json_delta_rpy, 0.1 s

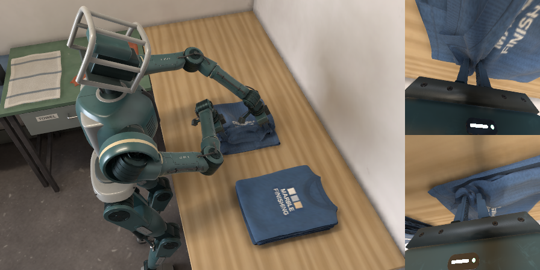R 446 130 841, 41 0 -91, 1 100 1, 19. L 650 132 843, 40 1 -91, -2 100 0, 17. Base. Camera 147 -919 2114, 12 64 -76, 98 -22 -3

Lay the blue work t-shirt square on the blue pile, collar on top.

{"right": {"position": {"x": -0.2, "y": -2.2, "z": 0.3}, "rotation": {"roll": -0.2, "pitch": -0.1, "yaw": -0.2}, "grip": 0.54}, "left": {"position": {"x": -0.6, "y": -2.9, "z": -0.2}, "rotation": {"roll": 0.0, "pitch": 0.0, "yaw": 0.2}, "grip": 0.52}}
